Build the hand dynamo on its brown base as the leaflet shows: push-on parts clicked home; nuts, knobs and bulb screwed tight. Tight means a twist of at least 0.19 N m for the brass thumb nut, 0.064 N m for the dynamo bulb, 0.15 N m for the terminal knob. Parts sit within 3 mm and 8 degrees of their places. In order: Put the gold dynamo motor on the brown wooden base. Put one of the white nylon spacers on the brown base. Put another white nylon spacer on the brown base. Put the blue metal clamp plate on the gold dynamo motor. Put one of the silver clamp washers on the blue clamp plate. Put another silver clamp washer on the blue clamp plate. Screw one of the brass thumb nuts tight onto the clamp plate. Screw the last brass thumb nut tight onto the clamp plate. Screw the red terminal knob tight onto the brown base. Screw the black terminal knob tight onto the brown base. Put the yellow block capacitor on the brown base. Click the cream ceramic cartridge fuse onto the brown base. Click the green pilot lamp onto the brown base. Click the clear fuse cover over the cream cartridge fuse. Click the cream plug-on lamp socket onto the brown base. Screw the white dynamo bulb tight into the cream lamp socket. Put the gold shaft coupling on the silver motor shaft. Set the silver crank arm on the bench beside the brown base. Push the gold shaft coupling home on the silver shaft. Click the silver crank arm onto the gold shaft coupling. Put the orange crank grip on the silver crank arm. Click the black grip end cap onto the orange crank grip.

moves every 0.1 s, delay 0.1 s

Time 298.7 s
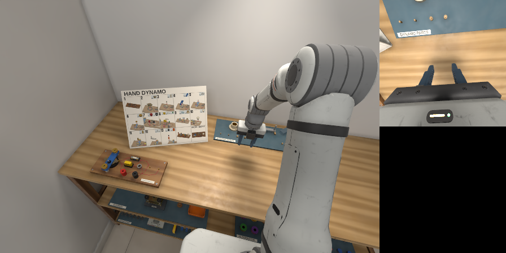C545 R568658378499600500597501477045e554535313

R558501503
R558501503
R557501503
R558500503
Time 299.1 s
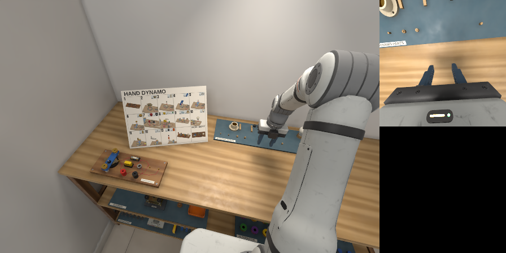C545 R591658380499600500597501477045e565538314

R558500503
R558501503
R558501503
R558501503500501499500
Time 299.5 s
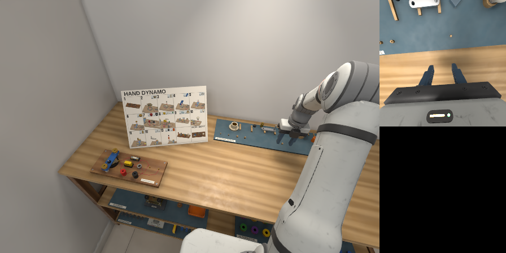C545 R615659381499600500597501477045e577544316

R558501503
R557502503
R557502504
R558502503
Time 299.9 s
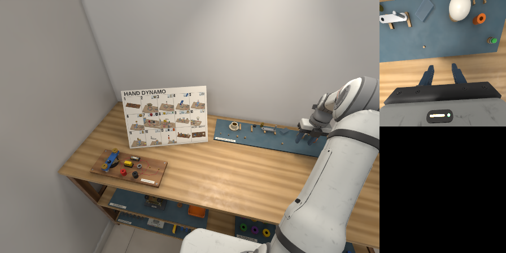C545 R638659382500600500597500476045e589553318

R558503503
R558505503
R555508503
R552511503
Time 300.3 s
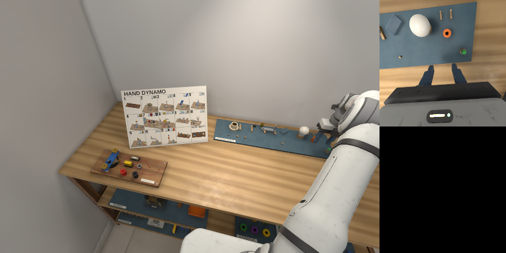C545 R662661383500600500597500476045e602567319

R542513502
R527514501
R513511501
R504505501
